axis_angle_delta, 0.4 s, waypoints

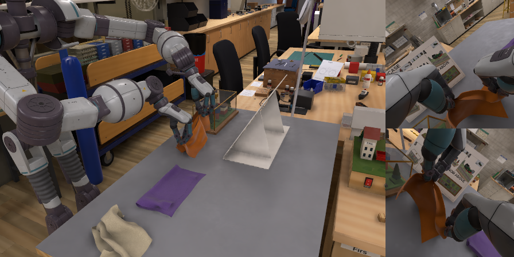R 619 168 920, 0 0 -100, 99 17 0, 0, tips 22 46 154, 31 63 155, 6 61 153. L 658 304 997, 0 0 -100, -98 19 0, 0, tips 20 -45 154, 28 -64 155, 5 -65 155. Base. Camera 1164 -799 1506, -41 80 -44, 90 44 -3

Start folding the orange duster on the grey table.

right position: 0.2 -0.4 0.8; rotation: 0.17 -0.04 0.98 0.4; thumb: 0.1 2.6 -0.9; index: -0.2 -1.7 -0.7; middle: 0.1 -0.4 -0.1
left position: 0.0 0.0 0.0; rotation: 0.91 0.39 0.14 0.5; thumb: 0.3 -2.2 -0.7; index: 0.0 1.5 -0.6; middle: 0.1 0.7 -0.4
base: 0.0 0.0 0.0
